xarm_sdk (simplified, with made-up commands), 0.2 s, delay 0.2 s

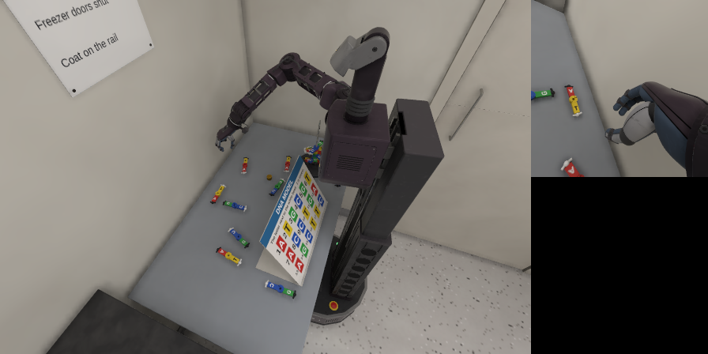R 551 -170 983, 0 0 -100, 88 47 0, 31, tips 12 18 105, 20 61 105, 6 61 105, -9 34 55, -18 33 50. Base. Camera 132 600 1752, 20 -62 -76, -97 -25 -5
arm.set_servo_cartesian([550.9, -170.3, 982.5, -180.0, 0.1, 117.8])
arm.set_gripper_position(323)
arm.move_thumb(12.3, 17.7, 104.6)
arm.move_index(20.0, 60.9, 105.0)
arm.move_middle(5.7, 60.8, 105.5)
arm.move_ring(-8.7, 34.2, 55.2)
arm.move_little(-18.1, 32.9, 49.8)
base.move(0.0, 0.0, 0.0)

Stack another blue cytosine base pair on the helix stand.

arm.set_servo_cartesian([550.4, -170.6, 982.7, -180.0, 0.1, 117.8])
arm.set_gripper_position(327)
arm.move_thumb(12.4, 17.0, 104.6)
arm.move_middle(5.7, 61.5, 105.6)
arm.move_ring(-8.8, 34.2, 54.7)
arm.move_little(-17.9, 32.9, 49.6)
base.move(7.9, 3.0, 6.1)
